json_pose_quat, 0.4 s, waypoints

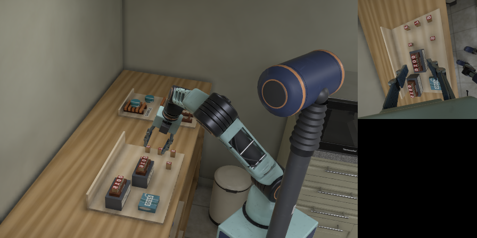R 520 53 192, 34 4 -94, -77 -56 -30, 64. Camera -361 907 1091, 57 -63 -53, -71 -70 7
{"arm": {"position": [0.520, 0.053, 0.192], "rotation": [0.099, -0.870, 0.461, -0.144], "gripper": 0.064}}

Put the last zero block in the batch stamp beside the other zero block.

{"done": true}
